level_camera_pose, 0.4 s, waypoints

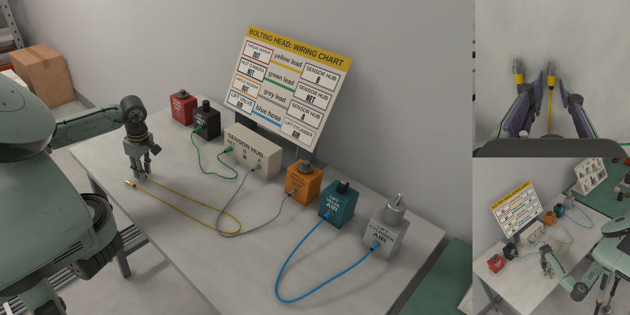R -310 773 897, -4 100 2, 50 0 87, 26. Base. Camera 801, 0 62 78, 100 -1 0
R422693474496600502550500587026 B500500500

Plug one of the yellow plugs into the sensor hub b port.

R422695474496600502550500586026
